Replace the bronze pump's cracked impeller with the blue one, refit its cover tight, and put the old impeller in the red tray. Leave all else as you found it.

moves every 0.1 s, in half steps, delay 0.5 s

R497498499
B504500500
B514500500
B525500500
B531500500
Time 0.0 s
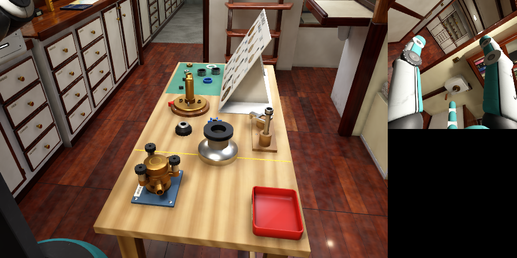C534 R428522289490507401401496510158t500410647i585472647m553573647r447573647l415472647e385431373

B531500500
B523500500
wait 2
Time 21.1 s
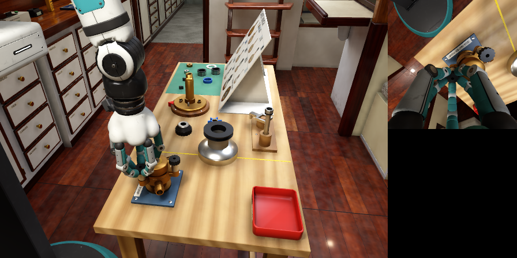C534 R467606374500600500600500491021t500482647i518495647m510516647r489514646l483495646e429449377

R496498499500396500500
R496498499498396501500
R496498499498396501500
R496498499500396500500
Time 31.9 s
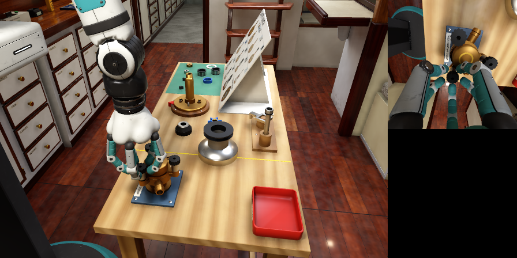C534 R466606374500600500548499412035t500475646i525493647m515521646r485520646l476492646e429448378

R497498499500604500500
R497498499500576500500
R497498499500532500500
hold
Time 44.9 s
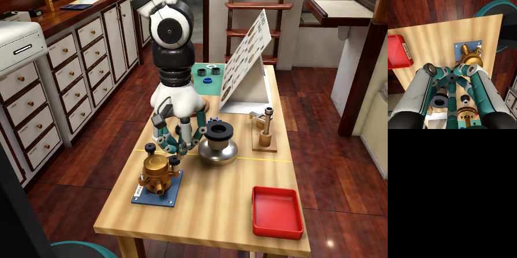C534 R492595378500600500473500596021t500480647i518493646m510515646r489514646l482494647e431450380

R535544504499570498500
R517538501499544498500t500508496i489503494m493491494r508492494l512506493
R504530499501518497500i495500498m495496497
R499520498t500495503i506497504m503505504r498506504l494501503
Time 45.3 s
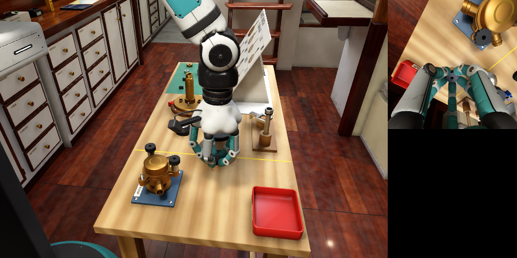C534 R511608381499600499548501588021t500480647i518493646m510515646r489514646l482494647e445467382

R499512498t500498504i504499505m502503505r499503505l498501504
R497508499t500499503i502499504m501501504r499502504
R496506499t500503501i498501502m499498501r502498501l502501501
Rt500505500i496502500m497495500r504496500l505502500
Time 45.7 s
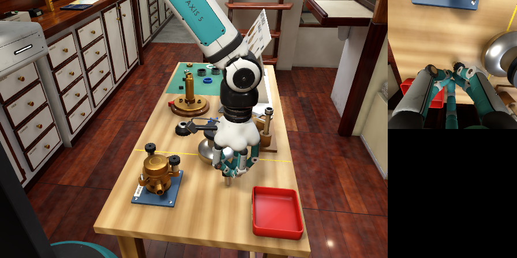C534 R520618383499600500586501551007t500487643i511497642m507509643r492507643l490494643e451480383

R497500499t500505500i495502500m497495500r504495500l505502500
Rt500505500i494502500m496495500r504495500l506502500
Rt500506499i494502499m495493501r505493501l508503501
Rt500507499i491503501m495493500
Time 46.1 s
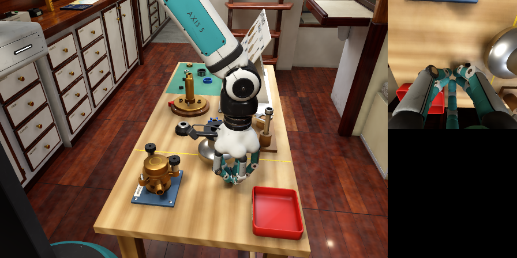C534 R520622383500600500587500550014t500485647i515495646m509512647r492511647l487496647e453483383

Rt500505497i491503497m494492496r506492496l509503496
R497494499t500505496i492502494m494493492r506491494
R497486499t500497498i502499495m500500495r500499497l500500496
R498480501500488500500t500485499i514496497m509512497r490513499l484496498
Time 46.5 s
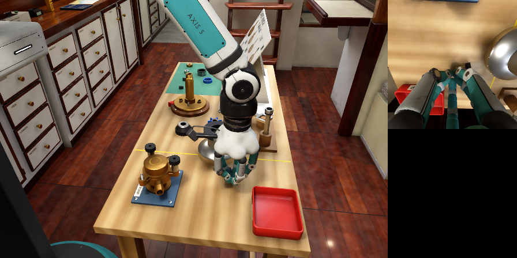C534 R520623383500600500587500550007t500489648i512496648m507509648r494509649l489497648e453483383

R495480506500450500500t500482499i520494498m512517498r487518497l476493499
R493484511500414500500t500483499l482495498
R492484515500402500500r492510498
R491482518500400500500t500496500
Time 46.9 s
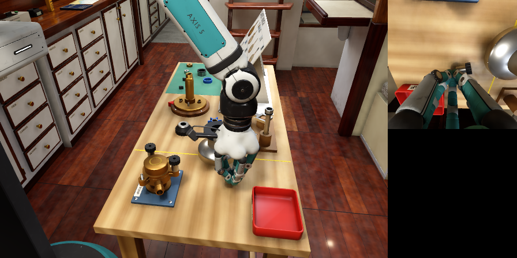C534 R520623383500600500587500550005t500489648i509497650m506508650r495508651l491497651e453483383

R490484516500400500500
R492486513500400500500
R493490513500402500500
R494494508500414500500
